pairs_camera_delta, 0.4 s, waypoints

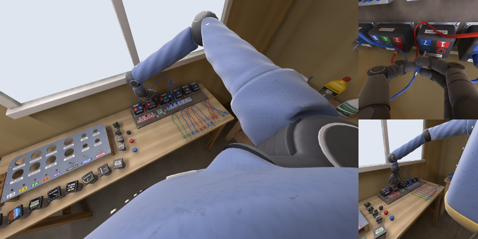R -234 -194 1009, 2 -7 100, -92 39 4, 0, tips 0 -13 159, 15 3 157, -15 13 161. Base. Head -24 57. Camera 863, 0 -55 -84

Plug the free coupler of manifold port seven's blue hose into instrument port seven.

position x=-1 y=+0 z=+19 thumb thumb_x=+0 thumb_y=+7 thumb_z=-4 index index_x=+0 index_y=+0 index_z=+0 middle middle_x=+0 middle_y=-9 middle_z=-4 | base forward=+0 left=+0 turn_left=+0.0 | head pan=+0.1 tilt=+0.0
